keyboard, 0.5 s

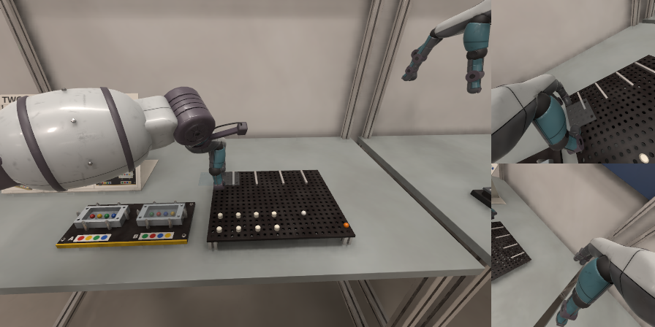R 455 109 565, 0 100 0, -39 0 92, 119, tips 21 -14 152, 30 130 154, 6 130 155. L -67 367 527, 12 99 -1, 5 -2 -100, 31, tips 24 -23 137, 25 -92 136, 9 -56 79. Base. Head -23 31. Camera 1246, 0 52 86, 100 0 0

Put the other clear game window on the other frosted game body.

L> a115 s36 x15
